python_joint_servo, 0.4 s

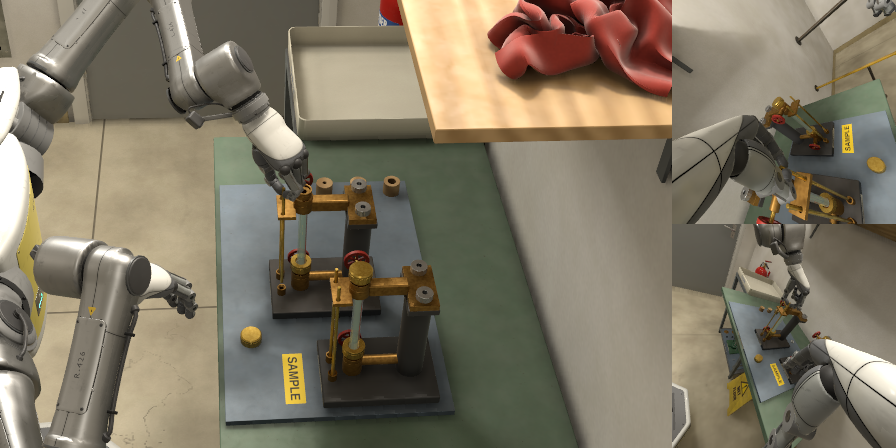R joints 43 89 15 131 -63 93 -153, 313 -260 298, 0 0 -100, 79 61 0, 104, tips 9 -10 133, 25 112 135, 7 113 135, -11 113 131. L joints 120 65 -92 130 84 -47 45, 549 31 276, 18 4 -98, -60 80 -8, 0, tips 18 -42 122, 19 -60 123, 7 -47 71, -11 -42 66. Torso joints 627. Base. Camera 385 -1308 1472, 14 72 -68, 99 -14 5
right.servo_j([0.759, 1.556, 0.254, 2.292, -1.101, 1.622, -2.670])
right.gripper.move(0.104)
right.move_thumb(0.009, -0.010, 0.133)
right.move_index(0.025, 0.112, 0.135)
right.move_middle(0.007, 0.113, 0.135)
right.move_ring(-0.011, 0.113, 0.131)
left.servo_j([2.097, 1.138, -1.597, 2.264, 1.471, -0.828, 0.779])
left.gripper.move(0.000)
left.move_thumb(0.018, -0.042, 0.122)
left.move_index(0.019, -0.060, 0.123)
left.move_middle(0.007, -0.047, 0.071)
left.move_ring(-0.011, -0.042, 0.066)
torso.move(0.627)
base.move(0.000, 0.000, 0.000)

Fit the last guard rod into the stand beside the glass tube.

left.servo_j([2.079, 1.136, -1.603, 2.277, 1.436, -0.822, 0.800])
left.move_thumb(0.019, -0.047, 0.120)
left.move_index(0.020, -0.054, 0.121)
